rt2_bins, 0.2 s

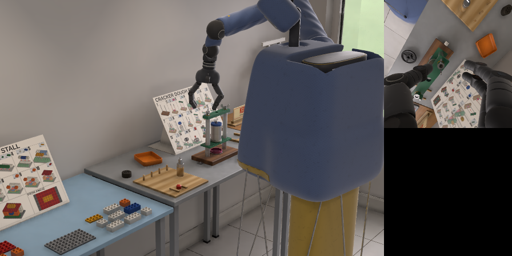R 651 -116 1015, 6 8 -100, 74 67 10, 69, tips 0 -46 175, 15 46 176, -15 45 177. Base. Camera -1339 1729 1815, 71 -63 -32, -66 -75 0

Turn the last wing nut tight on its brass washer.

0 131 130 127 136 118 128 139 128 128 128 128 128 128 128 128 128 128 128 128
